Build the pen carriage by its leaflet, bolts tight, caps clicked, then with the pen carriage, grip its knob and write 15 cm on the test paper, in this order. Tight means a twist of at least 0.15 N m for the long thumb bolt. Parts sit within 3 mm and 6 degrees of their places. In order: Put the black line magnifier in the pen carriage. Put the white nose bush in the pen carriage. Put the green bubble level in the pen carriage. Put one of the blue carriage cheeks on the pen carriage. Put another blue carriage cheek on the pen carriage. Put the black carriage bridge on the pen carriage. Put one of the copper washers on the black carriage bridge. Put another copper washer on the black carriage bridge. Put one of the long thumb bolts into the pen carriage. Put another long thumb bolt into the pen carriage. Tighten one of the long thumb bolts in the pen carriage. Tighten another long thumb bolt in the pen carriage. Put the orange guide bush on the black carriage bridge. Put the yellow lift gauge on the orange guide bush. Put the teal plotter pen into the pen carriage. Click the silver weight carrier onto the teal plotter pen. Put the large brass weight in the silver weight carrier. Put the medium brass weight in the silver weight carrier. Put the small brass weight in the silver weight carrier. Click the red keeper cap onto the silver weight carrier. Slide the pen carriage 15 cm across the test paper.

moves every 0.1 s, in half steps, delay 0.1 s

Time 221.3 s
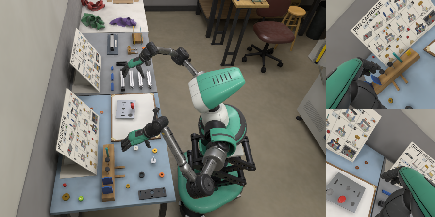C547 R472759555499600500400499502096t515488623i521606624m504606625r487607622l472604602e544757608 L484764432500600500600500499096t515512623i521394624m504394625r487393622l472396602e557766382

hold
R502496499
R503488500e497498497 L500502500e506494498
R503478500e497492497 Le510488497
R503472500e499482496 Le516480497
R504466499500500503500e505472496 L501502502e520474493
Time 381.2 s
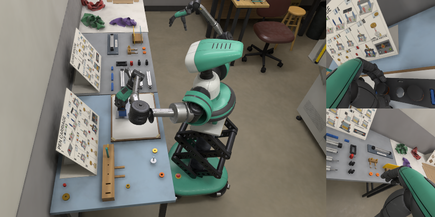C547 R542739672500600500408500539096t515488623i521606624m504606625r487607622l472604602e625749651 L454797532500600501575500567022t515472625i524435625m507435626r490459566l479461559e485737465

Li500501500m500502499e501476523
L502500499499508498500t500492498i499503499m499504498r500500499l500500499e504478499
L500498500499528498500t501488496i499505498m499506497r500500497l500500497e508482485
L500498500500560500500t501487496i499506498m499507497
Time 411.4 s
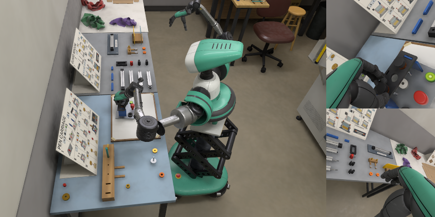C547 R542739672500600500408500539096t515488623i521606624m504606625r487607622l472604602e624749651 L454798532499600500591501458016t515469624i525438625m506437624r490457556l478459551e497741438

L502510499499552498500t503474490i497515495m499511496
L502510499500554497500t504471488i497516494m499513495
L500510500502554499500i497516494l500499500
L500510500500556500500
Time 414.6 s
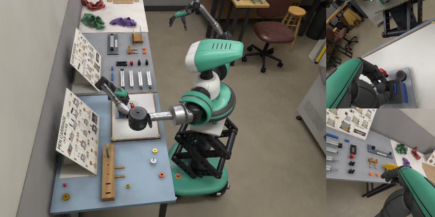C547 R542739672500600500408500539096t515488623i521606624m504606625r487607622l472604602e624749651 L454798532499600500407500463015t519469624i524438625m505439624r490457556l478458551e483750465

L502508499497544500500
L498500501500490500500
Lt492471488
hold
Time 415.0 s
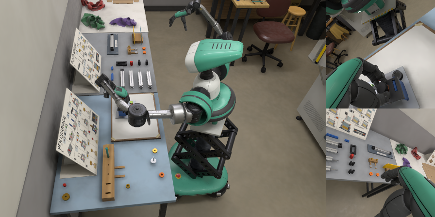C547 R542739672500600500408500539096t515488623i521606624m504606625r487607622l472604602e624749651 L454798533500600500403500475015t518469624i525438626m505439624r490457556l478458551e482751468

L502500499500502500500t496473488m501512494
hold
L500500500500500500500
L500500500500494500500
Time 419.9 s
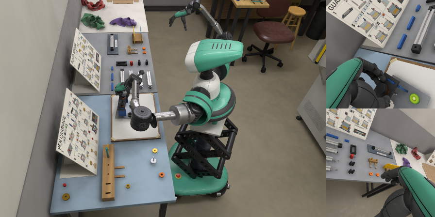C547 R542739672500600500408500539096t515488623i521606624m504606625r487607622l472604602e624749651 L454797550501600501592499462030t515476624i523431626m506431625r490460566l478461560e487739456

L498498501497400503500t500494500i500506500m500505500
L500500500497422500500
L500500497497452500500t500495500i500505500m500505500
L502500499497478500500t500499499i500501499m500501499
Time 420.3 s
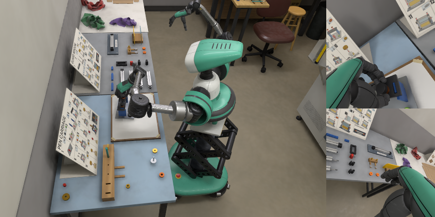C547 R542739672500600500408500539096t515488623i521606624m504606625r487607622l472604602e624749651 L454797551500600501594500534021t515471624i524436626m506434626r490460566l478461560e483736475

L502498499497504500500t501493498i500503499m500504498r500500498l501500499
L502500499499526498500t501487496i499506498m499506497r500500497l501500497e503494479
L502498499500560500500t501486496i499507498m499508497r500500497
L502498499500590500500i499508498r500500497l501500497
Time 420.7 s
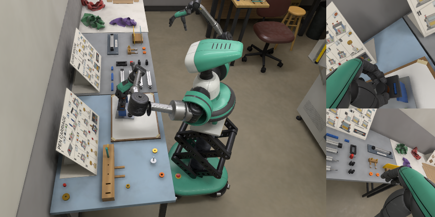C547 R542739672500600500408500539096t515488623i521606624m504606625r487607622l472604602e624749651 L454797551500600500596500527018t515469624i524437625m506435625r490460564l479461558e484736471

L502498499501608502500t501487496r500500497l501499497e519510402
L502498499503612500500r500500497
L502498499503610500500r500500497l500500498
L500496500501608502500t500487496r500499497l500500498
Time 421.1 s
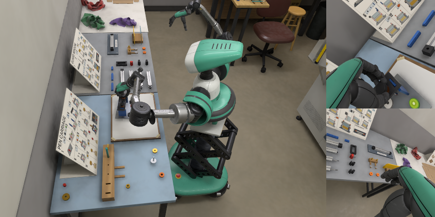C547 R542739672500600500408500539096t515488623i521606624m504606625r487607622l472604602e624749651 L454797550501600500590499456017t516469624i524438625m505436625r490460560l479460554e488739453

L500496500501602502500e515516461
L498496501503598500500
L497496500503594500500r500499498l500499499
L496498501503596500500e487542516
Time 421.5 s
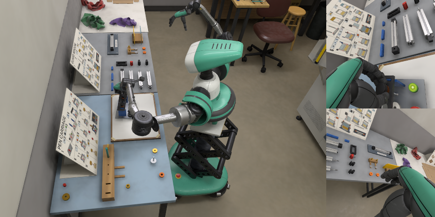C547 R542739672500600500408500539096t515488623i521606624m504606625r487607622l472604602e624749651 L455797550500600499540499408017t516469624i524439625m505436625r490459558l479460553e489743448

L497498503500598500500
L497498503502604499500t499486496m501506498r499499499l500499499
L498498501502608499500
L500498503502612499500
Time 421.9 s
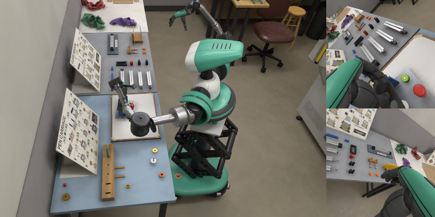C547 R542739672500600500408500539096t515488623i521606624m504606625r487607622l472604602e625749651 L454797550500600500472500404017t516469624i524439625m506436625r490458556l478459551e485751458

L500498503499614498500e475510610
L501500504499614498500e482494621
L501500504497612500500
L503498503497596500500
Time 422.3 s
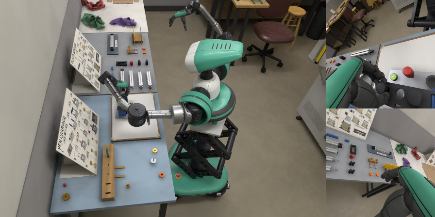C547 R542739672500600500408500539096t515488623i521606624m504606625r487607622l472604602e624749651 L454797550500600501413500452017t516469624i524439625m507436625r490458556l478458551e481751479

L503498503497576500500t497486496r500499500e506492584
L503498503499544498500
hold
L503498500
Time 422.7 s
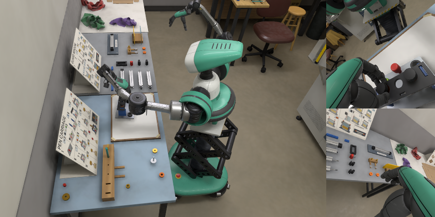C547 R542739672500600500408500539096t515488623i521606624m504606625r487607622l472604602e624749651 L454797550500600501400500493017t516469624i524439625m507436625r490457556l478458551e482750490

L503498500498502501500
hold
hold
L503498500499498498500t499492498i499503499m500503499
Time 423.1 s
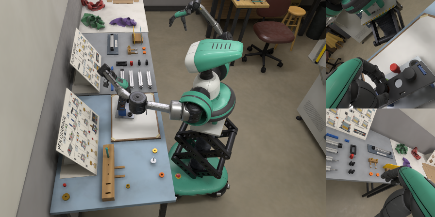C547 R542739672500600500408500539096t515488623i521606624m504606625r487607622l472604602e624749651 L454797550500600500400500495017t515470624i524439625m507436625r490457556l478458551e482750490

L503498500499496498500t500499500i500501500m500501500
L503500500500490500500t500501500i500499500m500499500
L501500502500478500500t500501500i500498500m500498500
L500500500500444500500t500501500i500497500m500497500
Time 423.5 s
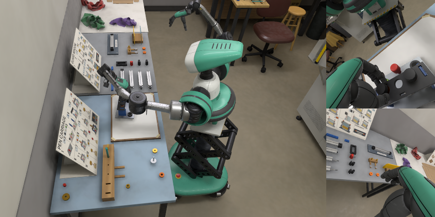C547 R542739672500600500408500539096t515488623i521606624m504606625r487607622l472604602e624749651 L454797550500600500400500492020t515472625i524439625m507436625r490457556l478458551e482750490

L500500500500408500500t500502500i500497500m500497500e498502405
L500500497500388500500t500503500i500496500m500497500
L502498496502384499500e515494375
L502498496503384500500i500497500r500502504l501502503
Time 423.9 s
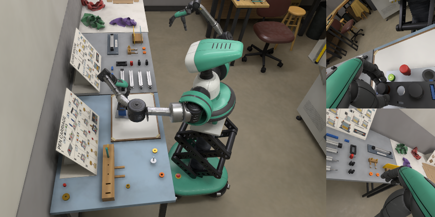C547 R542739672500600500408500539096t515488623i521606624m504606625r487607622l472604602e625749651 L454797551499600499418499442026t515474625i524435625m507432625r490457556l478458551e482751474

L502498499503384500500i500498500r500501504l501502505
L501496502503388500500r500500505l500501504e531474413
L503496500503394500500r500501505l500501502
L503496500503402500500r500501505l500500502
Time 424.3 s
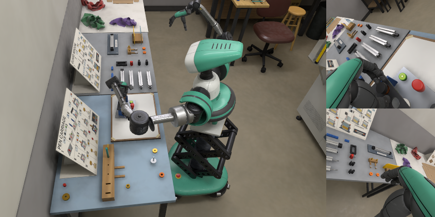C547 R542739672500600500408500539096t515488623i521606624m504606625r487607622l472604602e624749651 L454797551500600499493499400029t515476625i524432625m507431625r490458561l478460556e488746451

L503500500503406500500r500502503
L500500500502408499500r500500502l500500502
L500500500500406500500
L500500500500404500500l500500502e489490527
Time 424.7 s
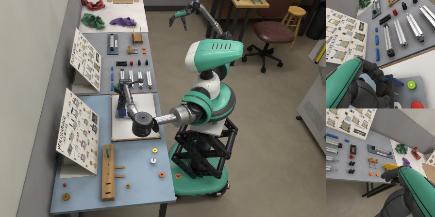C547 R542739672500600500408500539096t515488623i521606624m504606625r487607622l472604602e624749651 L455797550501600500549500413029t515476625i524432625m507431625r490460565l478461557e490743448

L501500502498396501500
L498500501498390501500l501500501
L498498501497384500500e474480596
L498500501497384500500t500497500i499501500m500502500
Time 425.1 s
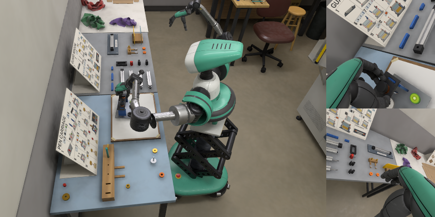C547 R542739672500600500408500539096t515488623i521606624m504606625r487607622l472604602e624749651 L454797550500600501597500475029t515476625i524432625m507431625r490460566l479461559e485740461

L500498500497404500500t500494500i499505500m500505500
L502500499497430500500e491494570
L500500497497458500500t500495500i500505500m500505500
Lt500498499i500501499m500501499
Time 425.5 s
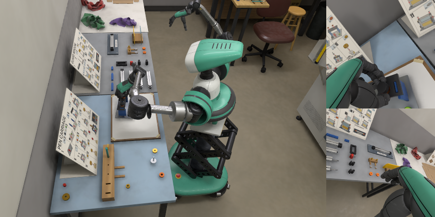C547 R542739672500600500408500539096t515488623i521606624m504606625r487607622l472604602e624749651 L454797551500600501594499534021t515471625i524435626m507435626r490460566l479461559e483738475

L502500499498506501500t501493498i500503499m499503499r500500498l500500499
L500500500498528501500t501489496i499504498m499503498r500500497l500500497
L500498500500558500500t501490497l501500497
L500498500500590500500i499506499m500504499r500500497
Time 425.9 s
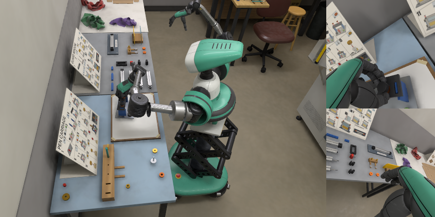C547 R542739672500600500408500539096t515488623i521606624m504606625r487607622l472604602e624749651 L454797551500600500596500526018t515469624i524435625m506437625r490460564l479461557e483738471

L502498499500608500500r500500497l501499498e519512405
L502498499503612500500t501490498i499507499l500500498
L503498500503612500500t501489497i499508498m500505498r500500497l500500498e527516417
L503498500503610500500t501487496i499509497m500506497l500500498
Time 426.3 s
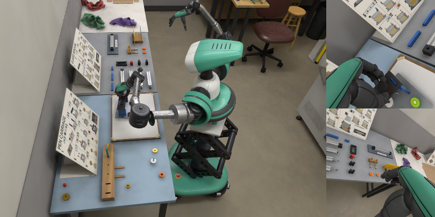C547 R542739672500600500408500539096t515488623i521606624m504606625r487607622l472604602e624749651 L454797550500600500590500456018t515469624i524435626m506437625r490460561l479460555e488741453

L503498500501604502500r500499497l500499498
L500498500501598502500l500499498
L500498500502596499500r500499498
L500496500502596499500r500499498l500499499
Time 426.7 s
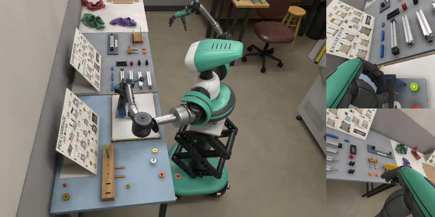C547 R542739672500600500408500539096t515488623i521606624m504606625r487607622l472604602e624749651 L454797550499600499538500408017t515468624i524435625m506437625r490459558l479459552e489746448

L500498500500598500500
L500498500500604500500
L500498500500610500500t500487496r499498499
L502498499500614500500
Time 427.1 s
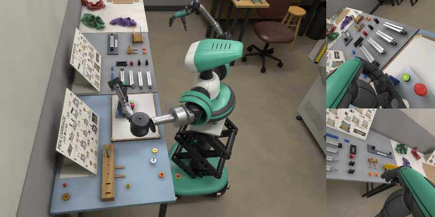C547 R542739672500600500408500539096t515488623i521606624m504606625r487607622l472604602e624749651 L454797551500600499479499402017t515468624i524435625m506437625r490458556l478459551e486750455

L502498499500614500500
L502500499500614500500e485496615
L502498499500610500500t501490497i498508498m500505498
L500498497498594501500t502488497m500506498
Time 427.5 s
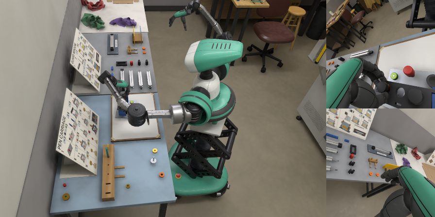C547 R542739672500600500408500539096t515488623i521606624m504606625r487607622l472604602e624749651 L454797551500600501416501446017t514468624i524435625m506437625r490457556l478458551e481753475

L500498497498570501500t502490497m501505498e505488571
L502498496498540501500t501492498i499506498m501504499
hold
Lt501490497
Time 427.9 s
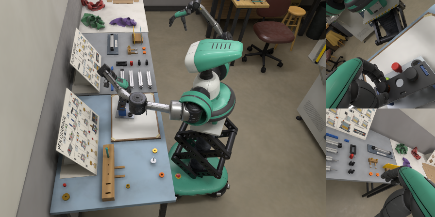C547 R542739672500600500408500539096t515488623i521606624m504606625r487607622l472604602e624749651 L454797551500600501400501493018t514469624i523435625m506437625r490457556l478458551e482751490

Lt501488496i499507498
Lt502486496m500505498
Li499508498m500506498
Lt501493498i500504499m500503499
Lt500501500i499500500m500500501
L500498497500494500500t500501500i500499500m500499500
L499500498500486500500t500501500i500498500m500498500
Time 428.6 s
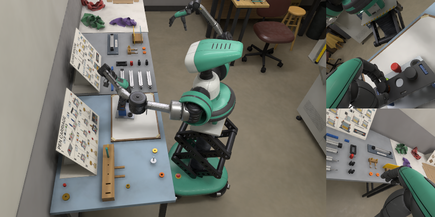C547 R542739672500600500408500539096t515488623i521606624m504606625r487607622l472604602e624749651 L455797551501600500400501495020t514470624i523435625m506436626r490457556l478458551e482751490

L499500498500460500500t500502500i500498500m500498499
L499500498500424500500t500503500i500497500m500497500
L500500497501396502500m500498500e499504388
L500500497501384502500t501502500m500498500r500501502l500500502
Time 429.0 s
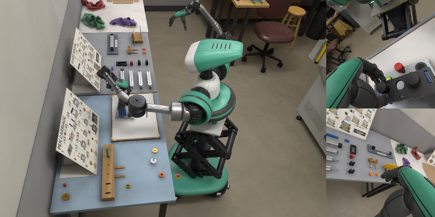C547 R542739672500600500408500539096t515488623i521606624m504606625r487607622l472604602e624749651 L454797551500600500405500469024t514472624i523433625m506433625r490457556l478458551e481752483

L502496499503382500500t501502500r500502504
L503498500502382499500r501503505l501502505e526488389
L503496500503386500500r500501506l500501503
L503496500503390500500r500500504l501503504
